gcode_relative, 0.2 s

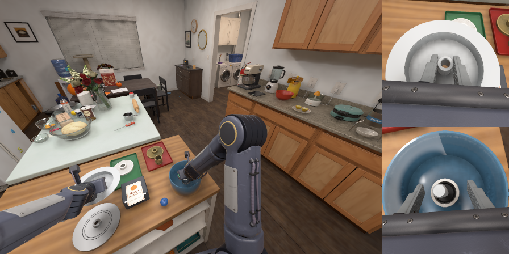R 492 -255 68, 54 -7 -84, -12 -99 0, 74. L 559 154 194, 76 -4 -64, -6 -100 -1, 25. Base. Camera 51 -44 728, 73 -40 -56, -48 -87 0

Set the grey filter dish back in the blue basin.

T1 G91 G1 X-0.2 Y-0.3 Z19.2
T2 G91 G1 X-4.6 Y-23.7 Z0.0 A-0.3 B0.3 C-2.7 S0.4
